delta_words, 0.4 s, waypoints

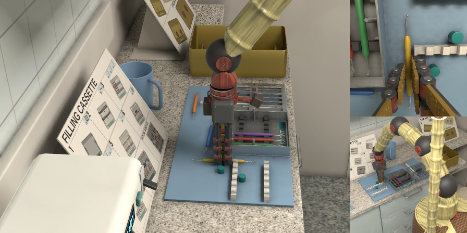R 87 856 1204, 0 100 0, -10 0 -99, 9. Camera 884, -2 52 85, 100 4 0

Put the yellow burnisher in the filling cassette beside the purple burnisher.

R up 27 away 1 tipaway 0 close 8
